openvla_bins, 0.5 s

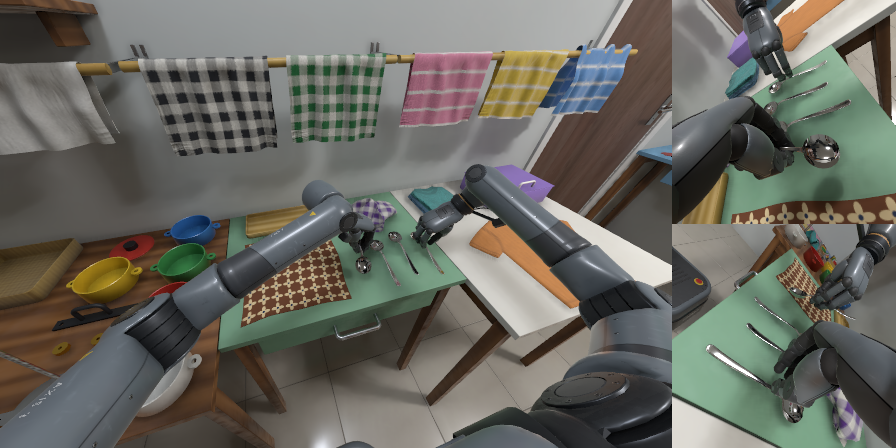R 282 56 704, -5 64 76, -97 14 -19, 8, tips 17 34 124, 25 59 125, 6 59 124, -13 41 64. L 67 69 649, -1 76 65, -85 33 -40, 0, tips 17 -42 122, 24 -53 124, 6 -51 123, -14 -43 57. Base. Head -17 40. Camera 1321, 0 -77 -64

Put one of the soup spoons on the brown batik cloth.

128 128 128 128 128 128 69 128 124 128 128 133 129 128 133 128 128 128 129 107 122 130 128 85 91 0 128 127 128 128 129 128 128 128 128 128 128 128 128 128 128 128 128
